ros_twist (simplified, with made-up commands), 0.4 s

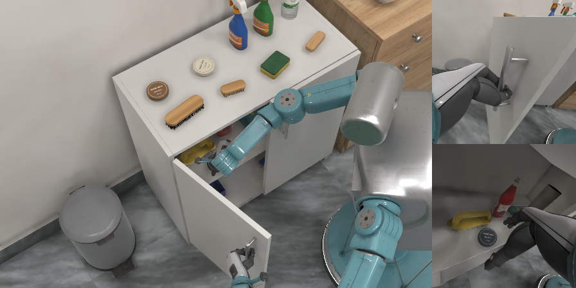R 675 -73 596, 23 -2 -97, -9 -100 0, 96, tips 16 -9 124, 21 102 125, 4 103 125. L 497 269 647, -39 -69 -61, -87 49 1, 0, tips 14 -46 122, 21 -48 125, 4 -47 123. Camera 427 845 2255, 14 -50 -85, -98 -20 -4

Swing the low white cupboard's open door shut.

right_twist: {linear: {x: -0.116, y: 0.060, z: 0.180}, angular: {x: 0.01, y: -0.07, z: 0.47}}
right_gripper: {position: 0.096}
right_thumb: {thumb_x: 0.000, thumb_y: 0.000, thumb_z: 0.000}
right_index: {index_x: 0.000, index_y: 0.000, index_z: 0.000}
right_middle: {middle_x: 0.000, middle_y: 0.000, middle_z: 0.000}
left_twist: {linear: {x: -0.010, y: -0.013, z: 0.001}, angular: {x: -0.02, y: 0.00, z: 0.03}}
left_gripper: {position: 0.000}
left_thumb: {thumb_x: 0.000, thumb_y: 0.000, thumb_z: 0.000}
left_index: {index_x: 0.000, index_y: 0.000, index_z: 0.000}
left_middle: {middle_x: 0.000, middle_y: 0.000, middle_z: 0.000}
